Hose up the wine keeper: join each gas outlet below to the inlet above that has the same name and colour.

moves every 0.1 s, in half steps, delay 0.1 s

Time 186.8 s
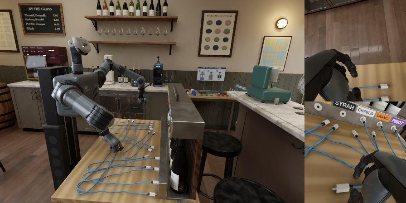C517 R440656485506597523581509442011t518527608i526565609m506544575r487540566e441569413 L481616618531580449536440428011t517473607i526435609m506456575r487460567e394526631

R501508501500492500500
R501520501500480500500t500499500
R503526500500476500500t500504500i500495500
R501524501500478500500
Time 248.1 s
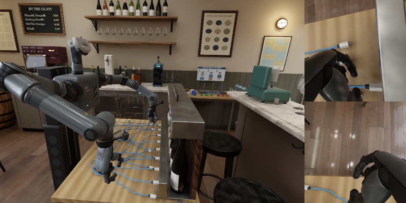C517 R463616386538580546454560435011t517527607i526566609m506543575r487541567e377523387 L500645584526578443540438433011t517473608i526434609m506456574r487460567e426555628

L440476550554502502500
L468494565559502502500
L490520569558502504500
L503544562554500502500
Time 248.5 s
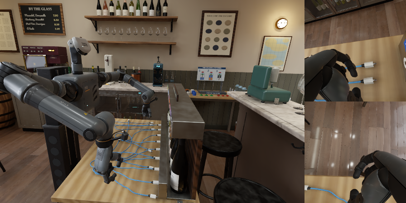C517 R463616386538580546454560435011t517527607i526566609m506543575r487541567e377523387 L492643596525593474539466415011t517473608i526434609m506456574r487460567e426550628

L505558544544500500500
L504558519528500501500
L501542504514500501500
hold
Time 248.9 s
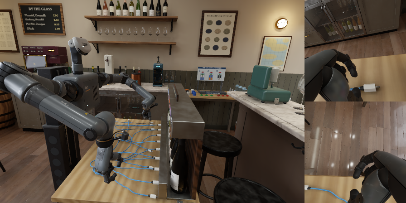C517 R463616386538580546454560435011t517527607i526566609m506543575r487541567e377523387 L492655604524597500539490408011t517473608i526434609m506456574r487460567e432558623

hold
L500504500
L501516499
L503530497t500498500i500503500
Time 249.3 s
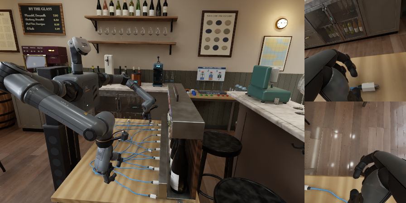C517 R463616386538580546454560435011t517527607i526566609m506543575r487541567e377523387 L492656604524597500539491408011t517473608i526434609m506456574r487460567e433559623

L503532497t500496500i500505500
L504526499500502500500i500505500
L500518497t500497500i500505500
Li500504501
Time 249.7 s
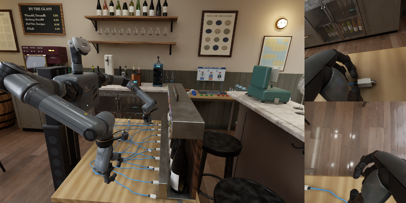C517 R463616386538580546454560435011t517527607i526566609m506543575r487541567e377523387 L493662604524597500538491408004t518469608i525440608m506456574r487460567e434562622

L501506499500500500500i500504501
Lt500498500i500504501
Lt500497500i500504501
Lt500496500i500504501
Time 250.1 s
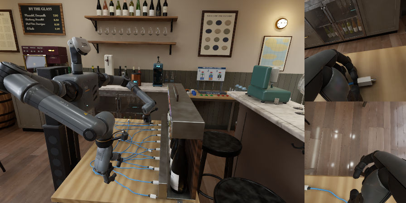C517 R463616386538580546454560435011t517527607i526566609m506543575r487541567e377523387 L493662604524597501538491408000t518467608i525445608m506456574r487460567e434562621

Lt499500500i500499500
Lt500496498i500503498m500500499r500500499
L501504499t501491496i499508495m500500497r500500497
L500486497t501488495i499511494
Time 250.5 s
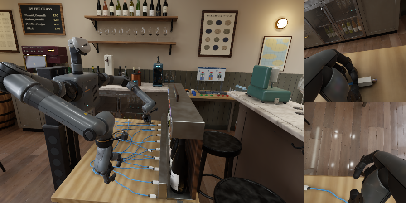C517 R463616386538580546454560435011t517527607i526566609m506543575r487541567e377523387 L493662604524597501538491408000t518466607i525445608m506456574r487460566e434562621

L499466499t502488495i499511494m500500497r500500497
L493440501494500500500t502492497i500508497m500500497r500500497
L482424501490500501500t502495498i500504498m500500497r500500497
R500500500 L467408503486500499500t502494498i500505498m500500497r500500497
